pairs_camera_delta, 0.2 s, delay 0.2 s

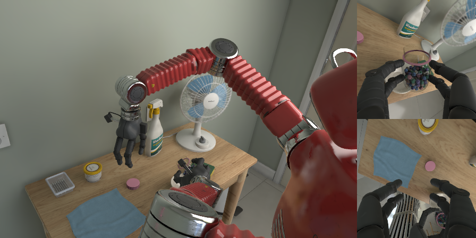R -158 122 825, -10 88 47, 31 -43 85, 59, tips 18 -37 147, 18 37 147, -18 37 147, -18 -37 147. L 40 188 906, -15 -7 99, 79 -61 7, 50, tips 19 33 146, 18 -33 146, -18 -34 146, -18 33 146. Camera 710, 10 -88 -47

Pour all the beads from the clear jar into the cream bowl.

R: position x=+0 y=+0 z=+0 grip=-1 thumb thumb_x=+0 thumb_y=+0 thumb_z=+0 index index_x=+0 index_y=+0 index_z=+0 middle middle_x=+0 middle_y=+0 middle_z=+0 ring ring_x=+0 ring_y=+0 ring_z=+0 | L: position x=+44 y=+4 z=+10 rotation rx=-2.4 ry=+6.7 rz=-15.0 grip=-15 thumb thumb_x=+0 thumb_y=-30 thumb_z=-10 index index_x=+0 index_y=+42 index_z=-17 middle middle_x=+0 middle_y=+43 middle_z=-17 ring ring_x=+0 ring_y=-42 ring_z=-17
